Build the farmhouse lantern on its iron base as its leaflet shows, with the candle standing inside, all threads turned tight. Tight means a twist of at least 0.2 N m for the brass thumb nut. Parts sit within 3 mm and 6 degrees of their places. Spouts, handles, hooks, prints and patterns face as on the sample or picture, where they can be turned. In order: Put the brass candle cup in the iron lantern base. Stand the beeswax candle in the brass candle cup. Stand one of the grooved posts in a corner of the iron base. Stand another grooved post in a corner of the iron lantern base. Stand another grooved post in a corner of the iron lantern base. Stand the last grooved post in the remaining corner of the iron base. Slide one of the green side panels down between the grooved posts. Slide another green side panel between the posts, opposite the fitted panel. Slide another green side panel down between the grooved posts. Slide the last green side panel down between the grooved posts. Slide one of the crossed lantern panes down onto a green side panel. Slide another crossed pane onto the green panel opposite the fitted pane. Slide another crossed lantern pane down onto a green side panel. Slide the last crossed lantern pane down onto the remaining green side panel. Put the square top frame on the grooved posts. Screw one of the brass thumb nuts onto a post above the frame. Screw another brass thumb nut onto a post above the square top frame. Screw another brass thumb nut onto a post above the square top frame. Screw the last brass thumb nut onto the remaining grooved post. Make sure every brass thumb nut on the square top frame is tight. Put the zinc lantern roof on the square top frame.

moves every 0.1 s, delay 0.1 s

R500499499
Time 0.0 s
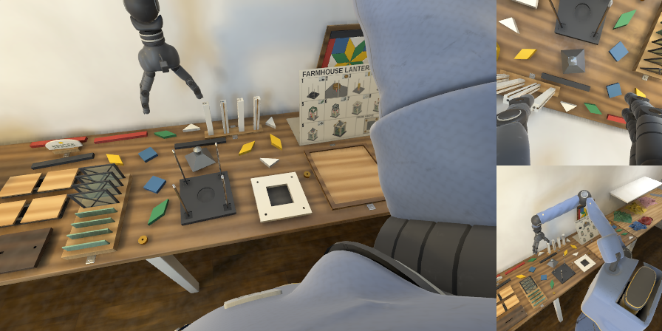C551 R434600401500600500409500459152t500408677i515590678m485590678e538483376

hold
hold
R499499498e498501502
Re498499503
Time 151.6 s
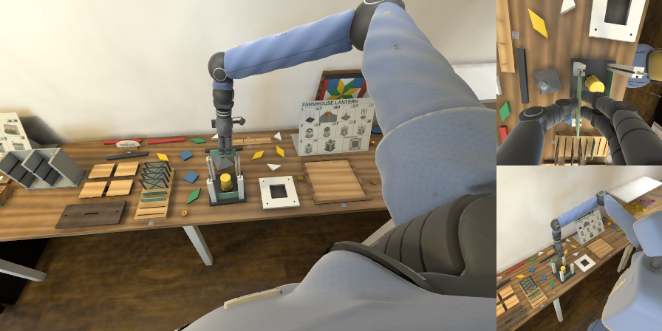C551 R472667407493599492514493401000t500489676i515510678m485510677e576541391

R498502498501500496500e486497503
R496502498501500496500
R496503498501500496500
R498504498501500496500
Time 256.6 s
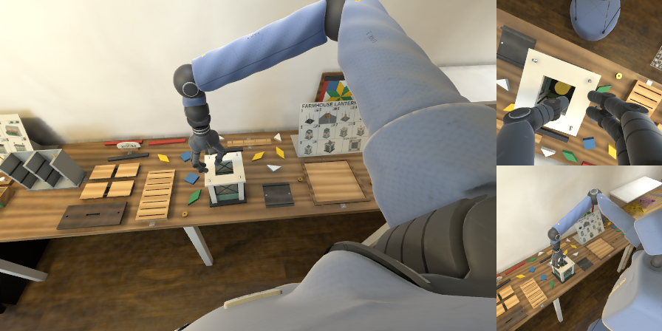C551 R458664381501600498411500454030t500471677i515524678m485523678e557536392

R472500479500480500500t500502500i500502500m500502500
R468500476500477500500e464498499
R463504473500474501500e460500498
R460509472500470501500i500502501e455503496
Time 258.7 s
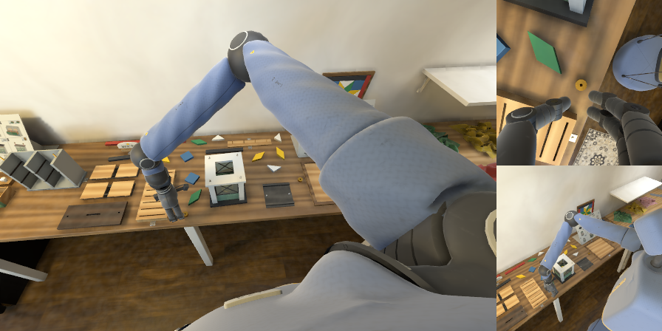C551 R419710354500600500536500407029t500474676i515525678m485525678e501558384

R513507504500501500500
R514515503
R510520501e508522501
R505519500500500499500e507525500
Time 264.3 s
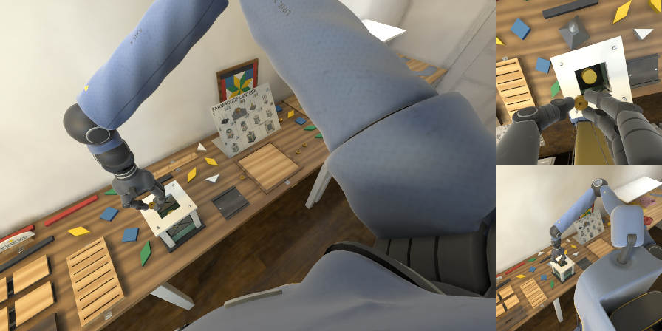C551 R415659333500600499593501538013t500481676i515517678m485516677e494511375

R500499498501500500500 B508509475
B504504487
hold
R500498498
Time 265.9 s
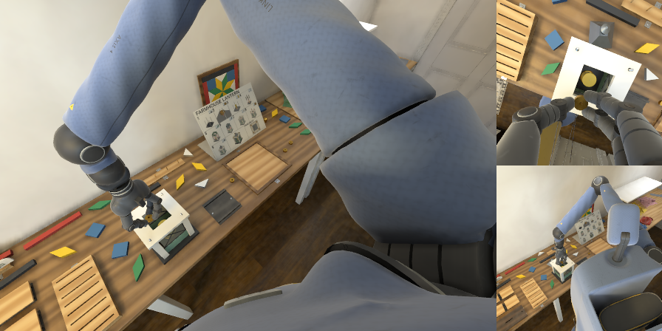C551 R415662321500600500536500593013t500481676i515517678m485516677e483505367

R500505479500461499500e482493485
R499506479499463500500e482494485
R499507481499467500500e485496488
R500510487500477500500e487504492
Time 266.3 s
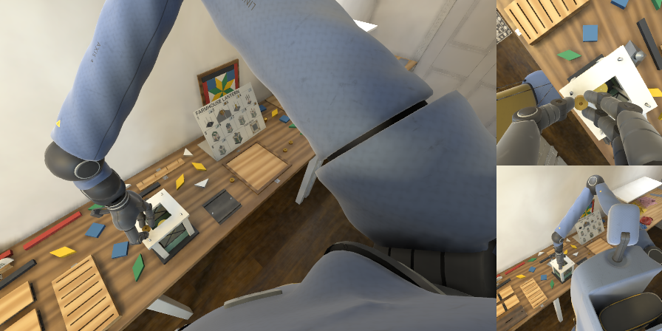C551 R415665313500600500478500598013t500481676i515517678m485516677e475501360

R500512493500488500500e492509498
R500508497500495500500e496508501
hold
hold
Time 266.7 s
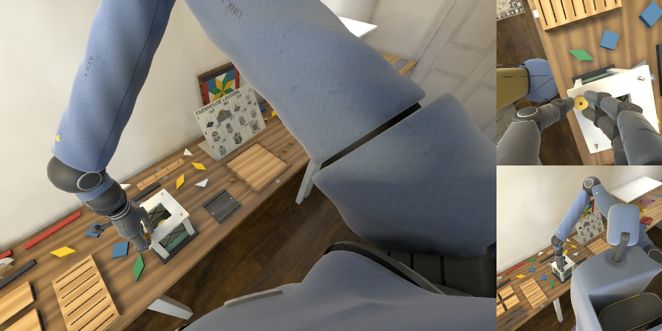C551 R415670309500600500456500590013t500481676i515517678m485516677e470503358

hold
hold
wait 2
R500501498
R501504498
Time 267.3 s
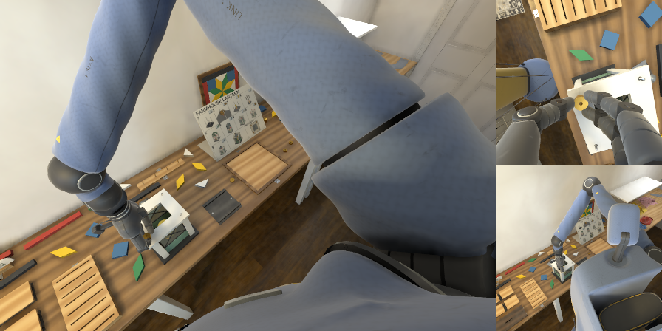C551 R415670309500600500456500590013t500481676i515517678m485516677e470503358

R501505498
R500504498
R500504497
R500504497
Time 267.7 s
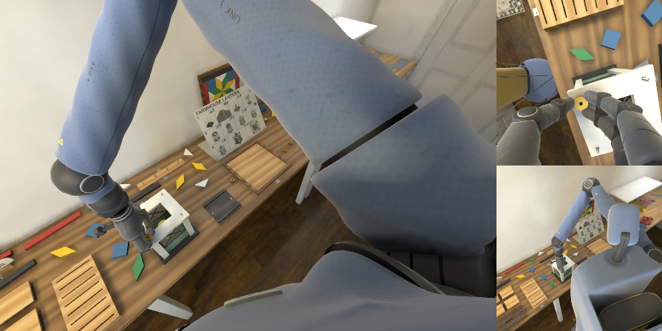C551 R415672309500600500456500590013t500481676i515517678m485516677e470505358

R500502498
hold
hold
R499500498500513500500
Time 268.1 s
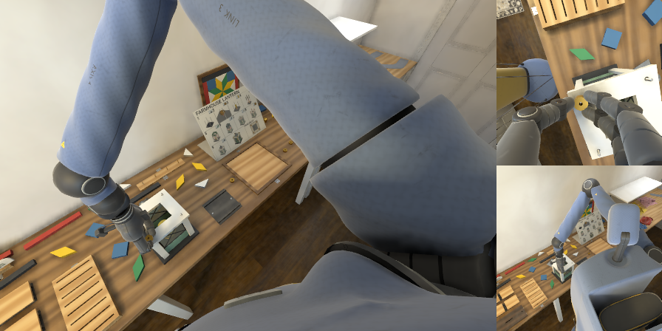C551 R415673309500600500456500590012t500481676i515517678m485516677e469506358

R498500498500528500500e514528521
R498499498500539500500
R499499498500545500500
R498500498501548500500
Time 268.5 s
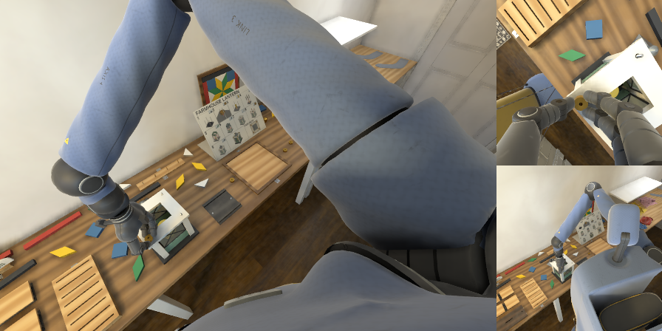C551 R415673309500600500500500600012t500482676i515516678m485516678e473513364

R498499498501548500500
R498499498500548500500
R499500499500548500500
R499500499500548500500
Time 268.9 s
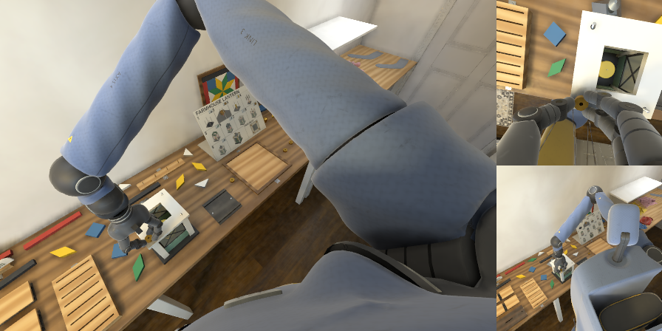C551 R414673309500600500560500580012t500482676i515517678m485516678e477522369

R499499499501548500500e507517508
R499499499501548500500
R499500499500548500500
R499500499500548500500e507517507
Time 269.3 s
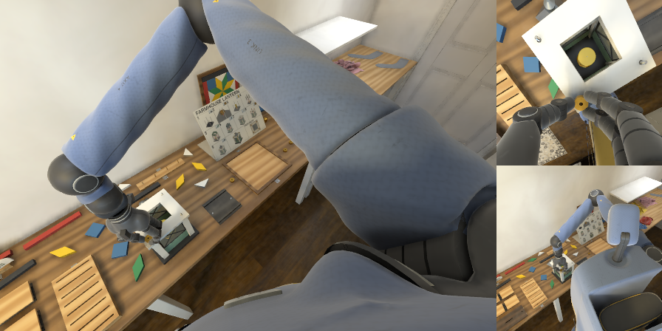C551 R414673309500600500599500510012t500482676i515517678m485516678e480530372

R500499499501548500500
R500500499501548500500
R500500499500547500500e509515507
R500499498500545501500e505505503
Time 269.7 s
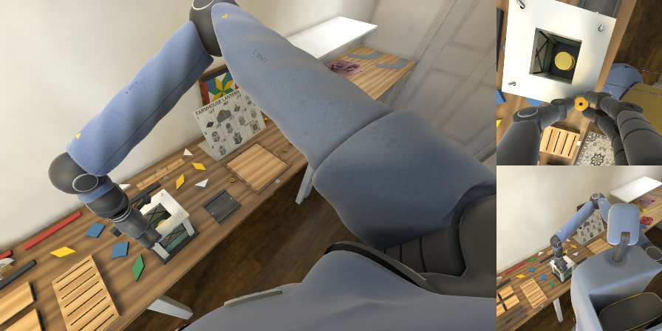C551 R414673310500600500581500441012t500482676i515517678m485516677e483538375

R500499498501543500500
R500499498501544500500e505513504
R500499498500546500500e507515505
R501499498500547500500
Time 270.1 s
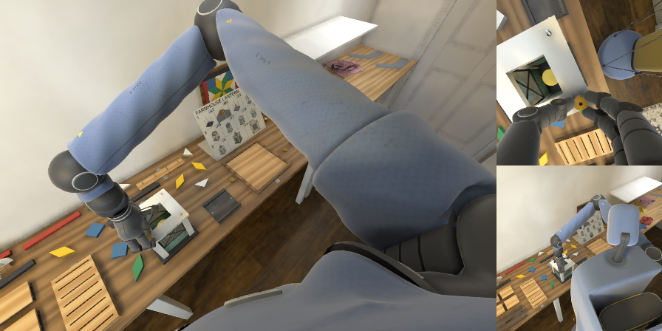C551 R414672310500600500526500403012t500481676i515516678m485516677e485540376

R501500498500548500500e506514504
R501499498500548500500
R500499497501548500500i500490497m500491497
R501499497501548500500
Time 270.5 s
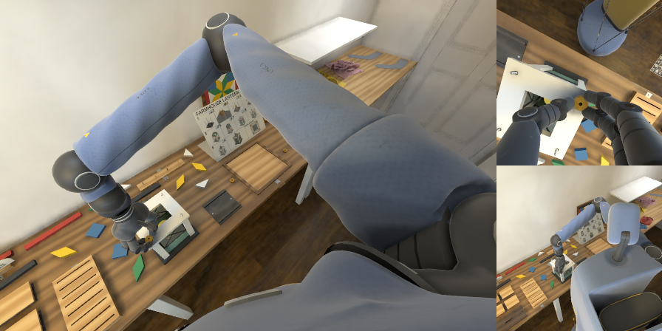C551 R415674310500600500463500407012t500481676i515516678m485516677e487548378

R500499497500548500500e506514503
R500500497500548500500
R500500497501548500500
R500499497501548500500e505515502
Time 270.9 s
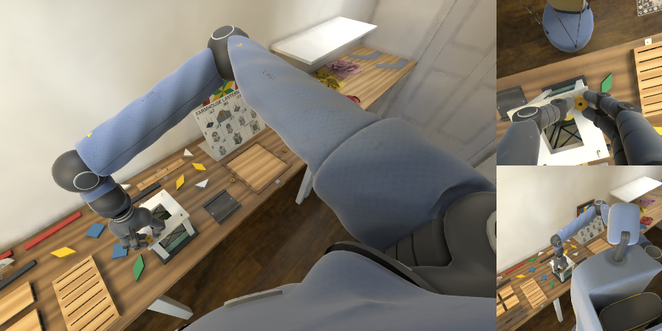C551 R415674310500600500407500464012t500481676i515516678m485515677e489554379

R500499497500548500500
R500500496500548500500e505512502
R500500496501546500500e501510500
R500499497501531500500
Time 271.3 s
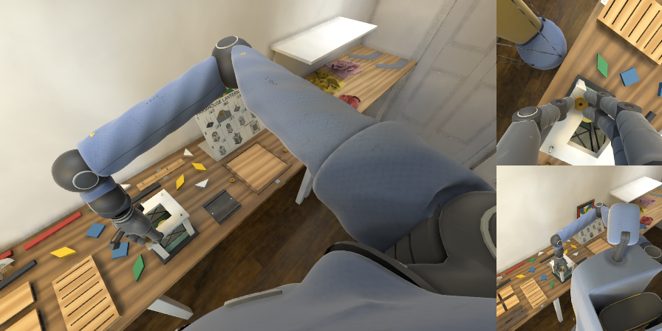C551 R415673309500600500407500536012t500481676i515516678m485516678e491560380

R500499497500512500500
hold
hold
R499500498500498500500t500507497i500494498m500494498e499493500
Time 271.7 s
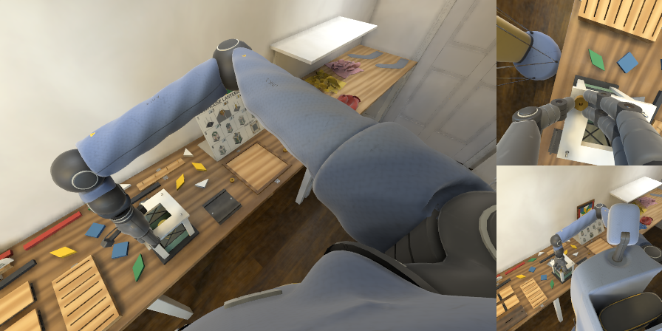C551 R415673309500600500415500553012t500482676i515516678m485516678e491562380

R498500498500494500500t500501500i500499500m500499500e496485499
R498500499500483500500t500499500i500501500m500501500
R498500499500471499500t500498500i500503500m500503500
R499500499500461499500t500497500i500504500m500504500
